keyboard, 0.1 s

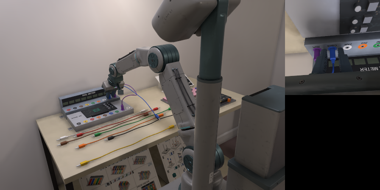R -208 504 1213, -31 82 48, -84 0 -55, 22. Base. Camera 570, -2 39 92, 100 5 0

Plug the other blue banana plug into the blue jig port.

> d3 r14 s3 k2 e1 l1
